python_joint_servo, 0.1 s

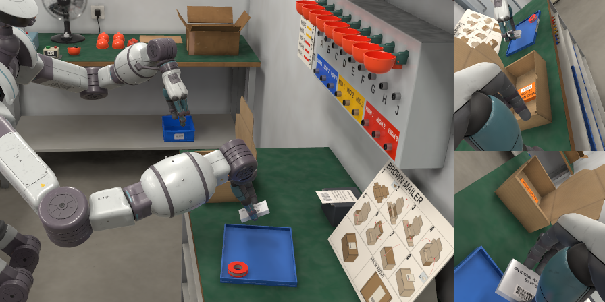R joints 84 49 -40 80 93 -73 -80, 853 -340 92, 39 1 -92, 2 100 1, 49, tips 21 20 153, 30 90 155, 6 90 155. L joints 78 47 -33 117 77 -83 -20, 675 170 173, 15 6 -99, -36 93 0, 27, tips 21 -25 153, 22 -91 155, 8 -54 93. Torso joints 383. Base. Camera 543 -1820 952, 14 90 -41, 99 -14 4
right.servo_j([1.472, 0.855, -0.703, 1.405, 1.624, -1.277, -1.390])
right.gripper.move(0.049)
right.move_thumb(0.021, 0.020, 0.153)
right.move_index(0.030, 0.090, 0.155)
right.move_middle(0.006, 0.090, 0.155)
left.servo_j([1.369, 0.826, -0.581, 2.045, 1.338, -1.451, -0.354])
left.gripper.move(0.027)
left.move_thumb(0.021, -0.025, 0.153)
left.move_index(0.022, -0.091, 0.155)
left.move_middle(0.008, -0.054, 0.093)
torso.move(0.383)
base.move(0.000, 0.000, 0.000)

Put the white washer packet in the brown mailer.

right.servo_j([1.490, 0.849, -0.734, 1.496, 1.613, -1.281, -1.273])
right.gripper.move(0.034)
right.move_thumb(0.022, 0.035, 0.151)
right.move_index(0.030, 0.080, 0.153)
right.move_middle(0.006, 0.084, 0.153)
left.servo_j([1.368, 0.826, -0.582, 2.045, 1.336, -1.451, -0.354])
left.gripper.move(0.028)
left.move_thumb(0.022, -0.026, 0.153)
left.move_index(0.022, -0.091, 0.154)
left.move_middle(0.008, -0.055, 0.094)
